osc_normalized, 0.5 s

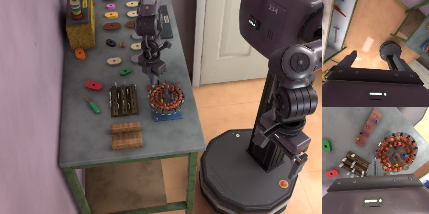R 416 -264 129, 0 0 -100, -28 96 0, 1. L 460 408 468, 0 0 -100, 0 -100 0, 110. Base. Camera 952 705 1269, -33 -56 -76, -85 53 -3

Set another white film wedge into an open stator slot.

[0.000, 0.007, -0.039, -0.003, -0.004, -0.015, 1.00, 0.000, 0.000, 0.000, 0.000, 0.000, 0.000, -1.00, 0.000, 0.000, 0.000]
